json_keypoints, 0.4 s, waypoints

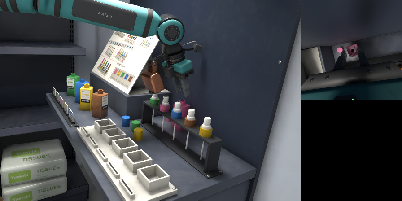R 904 84 946, 37 17 -91, 40 -92 -1, 34. Camera 650 -708 1165, 17 94 -31, 99 -15 9
{"arm": {"points": [859.7, 63.7, 1055.1, 893.4, 108.9, 945.9, 914.9, 59.9, 945.3]}}

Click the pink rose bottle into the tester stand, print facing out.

{"arm": {"points": [859.3, 67.2, 1045.1, 897.5, 109.7, 936.2, 915.8, 59.4, 936.2]}}
